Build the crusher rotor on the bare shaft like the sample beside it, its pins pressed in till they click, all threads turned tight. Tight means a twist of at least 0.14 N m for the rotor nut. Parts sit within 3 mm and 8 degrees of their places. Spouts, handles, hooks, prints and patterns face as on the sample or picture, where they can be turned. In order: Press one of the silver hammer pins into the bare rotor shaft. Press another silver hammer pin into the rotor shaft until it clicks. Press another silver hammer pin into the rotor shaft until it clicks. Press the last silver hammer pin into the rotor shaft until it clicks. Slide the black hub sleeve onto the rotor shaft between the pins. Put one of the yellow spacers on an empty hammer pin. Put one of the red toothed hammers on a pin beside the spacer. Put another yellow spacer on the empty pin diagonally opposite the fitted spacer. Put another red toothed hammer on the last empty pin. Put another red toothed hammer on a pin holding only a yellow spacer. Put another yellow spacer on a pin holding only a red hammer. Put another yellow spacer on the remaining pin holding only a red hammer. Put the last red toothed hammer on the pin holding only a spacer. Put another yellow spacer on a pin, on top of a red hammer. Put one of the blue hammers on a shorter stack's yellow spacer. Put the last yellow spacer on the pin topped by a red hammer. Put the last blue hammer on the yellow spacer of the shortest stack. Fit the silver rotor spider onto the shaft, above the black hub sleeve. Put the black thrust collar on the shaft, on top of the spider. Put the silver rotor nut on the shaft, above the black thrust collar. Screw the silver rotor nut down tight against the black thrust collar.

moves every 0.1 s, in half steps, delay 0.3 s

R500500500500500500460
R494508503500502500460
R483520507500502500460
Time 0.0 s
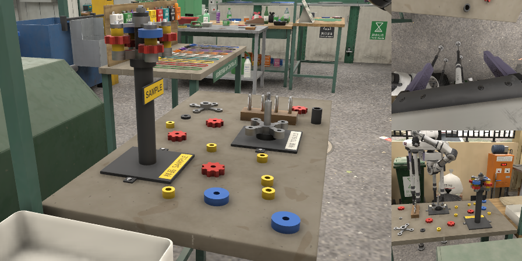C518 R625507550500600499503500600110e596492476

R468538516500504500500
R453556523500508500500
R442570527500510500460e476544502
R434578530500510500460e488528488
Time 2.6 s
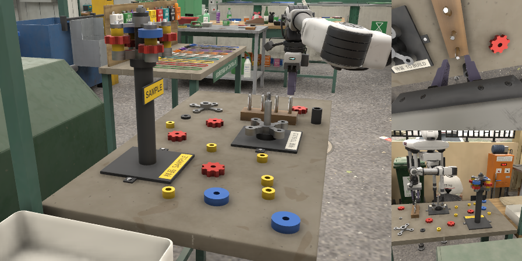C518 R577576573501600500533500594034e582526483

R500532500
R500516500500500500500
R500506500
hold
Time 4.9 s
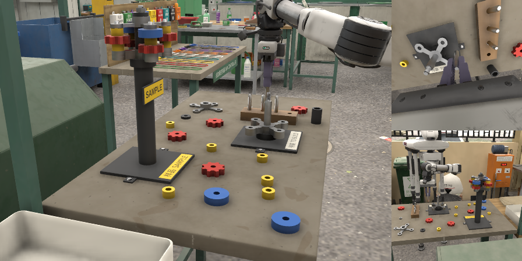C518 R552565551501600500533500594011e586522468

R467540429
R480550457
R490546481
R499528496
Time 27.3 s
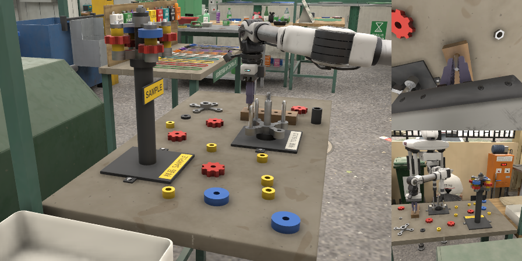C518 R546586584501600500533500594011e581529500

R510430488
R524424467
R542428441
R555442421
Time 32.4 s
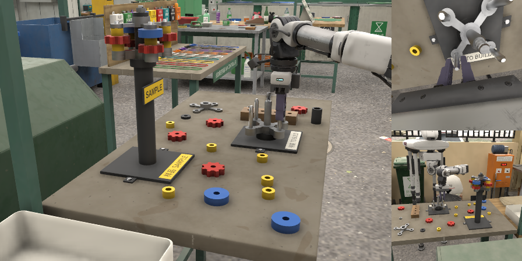C518 R558580521501600500533500594019e599528440

R518418523
R537434544
R551472566
R559506579
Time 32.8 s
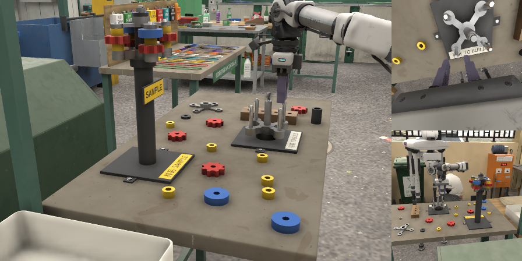C518 R558566521501600500533500594039e600522441

R565528586
R565534586
R566536583
R564536582
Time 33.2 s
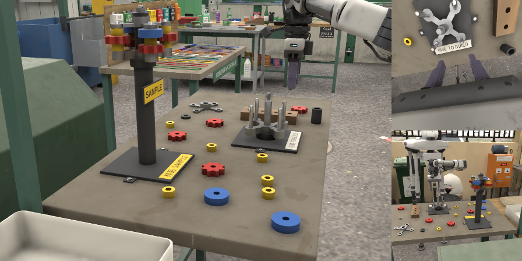C518 R569562535501600499533500594052e596517448

R564538582
R564538584
R562544580
R556550573
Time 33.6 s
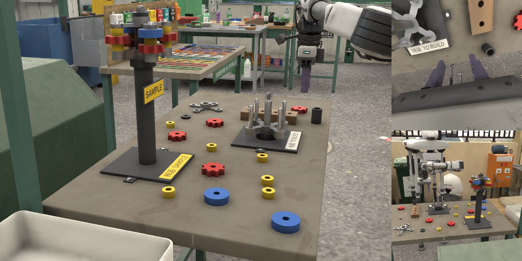C518 R583569552501600499533500594052e590517461

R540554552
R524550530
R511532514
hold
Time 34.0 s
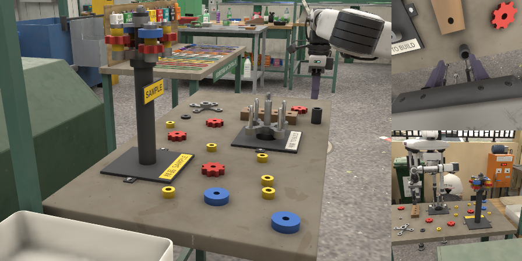C518 R596579568501600499533501594052e584519477

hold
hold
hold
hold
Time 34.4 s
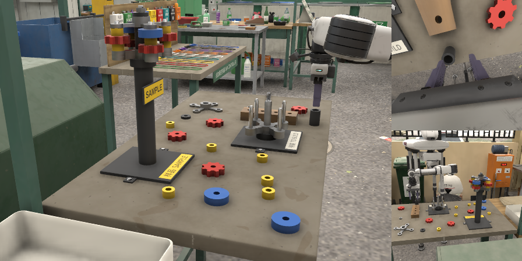C518 R598584571501600499533500594052e583522482

R493500485
R484500470
R474500450
R471506440
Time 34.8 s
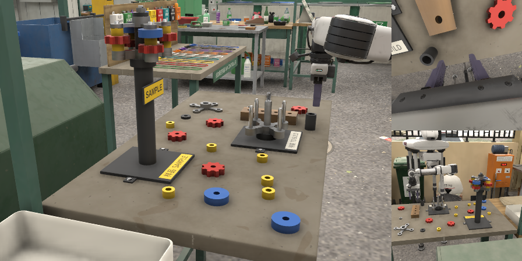C518 R598584571501600499533500594052e583522481

R477520451
R486532470
R494540487
R497542494500500500471
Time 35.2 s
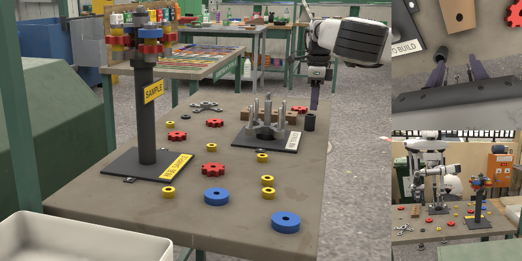C518 R592585560501600500533500594052e585522471

R497546496
R498550498502500498468
hold
R496504501500500500500
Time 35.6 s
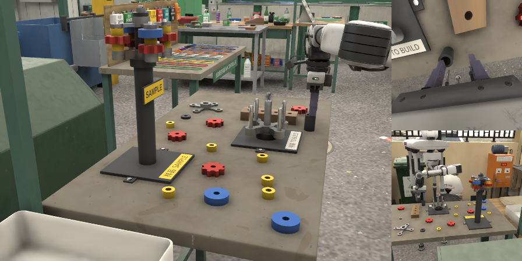C518 R592588558500600499533501594051e586524468

R498504509502500500513
hold
R500506498504500499500
hold
